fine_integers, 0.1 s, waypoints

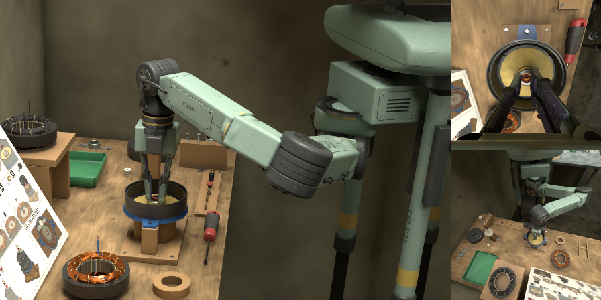R 624 -52 116, 0 0 -100, -92 39 0, 15. Base. Camera 994 1333 768, -33 -87 -36, -94 33 6
62431,-5154,11624,-17353,26173,35,1532,0,0,0

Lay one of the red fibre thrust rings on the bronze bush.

62423,-5168,11486,-17294,26219,-62,1234,-22,41,1
